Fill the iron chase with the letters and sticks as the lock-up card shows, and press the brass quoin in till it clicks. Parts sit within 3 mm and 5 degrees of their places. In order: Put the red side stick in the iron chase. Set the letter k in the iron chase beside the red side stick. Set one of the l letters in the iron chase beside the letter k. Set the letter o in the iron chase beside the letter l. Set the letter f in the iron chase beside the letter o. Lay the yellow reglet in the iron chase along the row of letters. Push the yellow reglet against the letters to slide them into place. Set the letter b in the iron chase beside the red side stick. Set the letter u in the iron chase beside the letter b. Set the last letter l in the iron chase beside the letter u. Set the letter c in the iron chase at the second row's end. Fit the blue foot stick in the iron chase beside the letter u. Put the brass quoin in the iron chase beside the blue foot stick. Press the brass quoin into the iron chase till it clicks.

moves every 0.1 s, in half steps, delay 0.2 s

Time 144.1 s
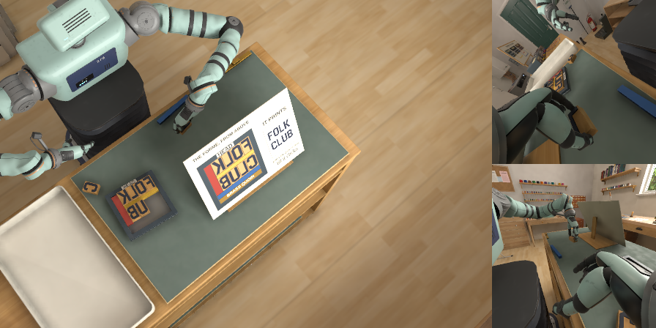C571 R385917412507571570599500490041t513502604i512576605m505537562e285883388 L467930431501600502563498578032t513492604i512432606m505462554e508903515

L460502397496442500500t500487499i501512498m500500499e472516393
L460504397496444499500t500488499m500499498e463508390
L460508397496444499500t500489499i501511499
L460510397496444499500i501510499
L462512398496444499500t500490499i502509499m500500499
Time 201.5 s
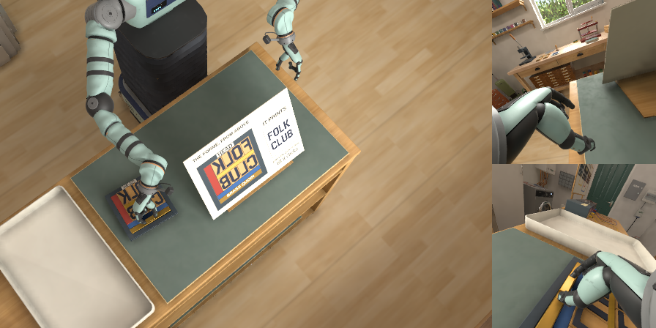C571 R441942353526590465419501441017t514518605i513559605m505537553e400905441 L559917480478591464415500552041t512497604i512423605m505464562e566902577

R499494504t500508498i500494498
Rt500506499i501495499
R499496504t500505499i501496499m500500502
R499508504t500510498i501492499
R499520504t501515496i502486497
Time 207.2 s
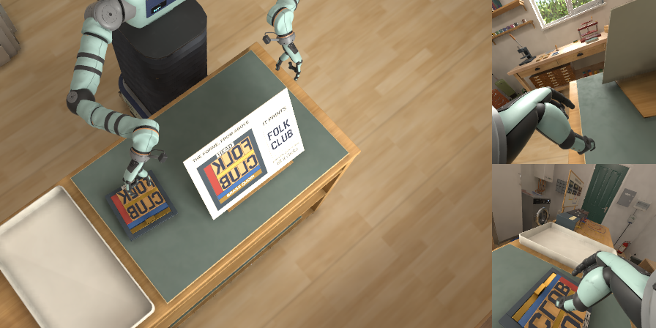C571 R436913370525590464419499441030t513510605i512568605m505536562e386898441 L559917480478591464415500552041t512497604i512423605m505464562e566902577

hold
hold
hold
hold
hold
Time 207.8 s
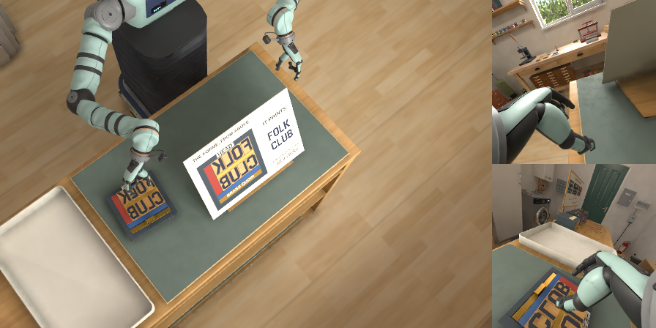C571 R436913370525590464419499441030t513510605i512568605m505536562e386898441 L559917480478591464415500552041t512497604i512423605m505464562e566902577

done
